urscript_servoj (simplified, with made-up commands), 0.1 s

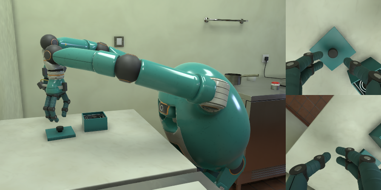R joints 136 57 -92 65 -67 96 84, 614 -194 117, -1 2 -100, -68 73 2, 10, tips 0 -14 145, 12 13 146, -12 13 146. L joints 136 25 -88 46 -68 95 -83, 605 -28 78, 0 -1 -100, -67 -74 1, 42, tips 0 30 145, 12 -29 147, -12 -29 147. Torso joints 372. Base. Camera 661 956 375, -37 -90 -22, -93 38 1
right: servoj([2.3781, 0.9978, -1.6113, 1.1386, -1.1629, 1.6820, 1.4615])
right: rq_move(235)
right: set_thumb([0.000, -0.014, 0.145])
right: set_index([0.012, 0.013, 0.146])
right: set_middle([-0.012, 0.013, 0.146])
left: servoj([2.3706, 0.4429, -1.5435, 0.8039, -1.1909, 1.6511, -1.4429])
left: rq_move(171)
left: set_thumb([0.000, 0.030, 0.145])
left: set_index([0.012, -0.029, 0.147])
left: set_middle([-0.012, -0.029, 0.147])
set_torso([0.372])
set_base([0.000, 0.000, 0.0000])

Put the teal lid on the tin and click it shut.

right: servoj([2.3780, 0.9970, -1.6114, 1.1376, -1.1629, 1.6825, 1.4615])
right: set_thumb([0.000, -0.013, 0.145])
right: set_index([0.012, 0.012, 0.146])
left: servoj([2.3623, 0.4531, -1.5452, 0.8323, -1.1947, 1.6357, -1.4286])
left: rq_move(170)
